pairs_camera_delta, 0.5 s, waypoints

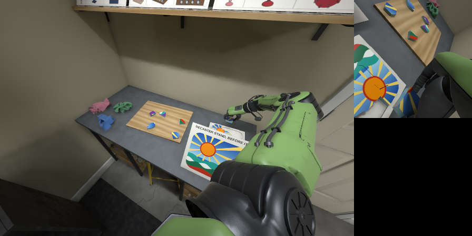R 365 8 813, 9 50 86, -95 -21 22, 27, tips 15 18 124, 15 75 125, 6 45 63, -10 42 56. Base. Head -40 45. Camera 721, 0 -70 -72

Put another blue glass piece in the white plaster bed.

position x=+1 y=+37 z=+39 rotation rx=+0.0 ry=-0.7 rz=+0.1 grip=-15 thumb thumb_x=+1 thumb_y=+12 thumb_z=-2 index index_x=+1 index_y=-11 index_z=-2 middle middle_x=+0 middle_y=+0 middle_z=+0 ring ring_x=+0 ring_y=-1 ring_z=+0 | base forward=+0 left=+0 turn_left=+0.0 | head pan=+0.2 tilt=+0.0
